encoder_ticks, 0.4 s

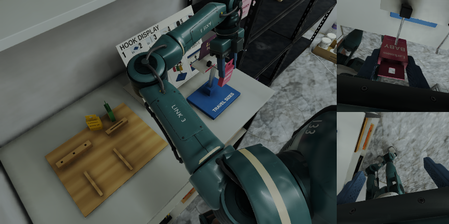R joints 149 73 -118 112 -61 111 -118, 330 -351 370, -3 2 -100, -37 -93 -1, 110. L joints 98 20 -85 82 -69 99 -87, 451 39 270, -22 -12 -97, 47 -88 0, 49. Torso joints 453. Base. Camera 3 365 756, 56 -15 -81, -28 -96 -2
3743,2881,706,3326,1350,3314,708,110,3165,2280,1084,2984,1268,3169,1059,49,453,0,0,2048

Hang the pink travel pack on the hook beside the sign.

3742,2881,706,3327,1349,3313,708,110,3131,2286,1051,2973,1239,3129,1025,46,453,0,0,2048
